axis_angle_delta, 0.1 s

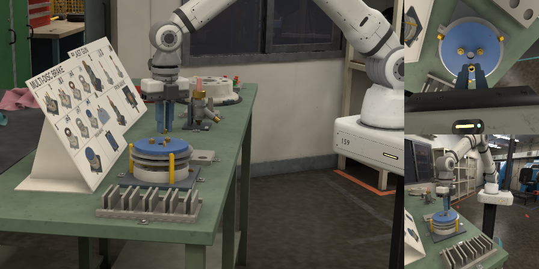R 647 -193 138, 1 -1 -100, -100 9 -1, 12. Base. Camera 1468 1197 545, -54 -80 -25, -83 55 2

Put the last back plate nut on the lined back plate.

position: 0.5 1.1 0.2; rotation: 0.00 0.00 1.00 7.0; gripper: 0.0
base: 0.0 0.0 0.0
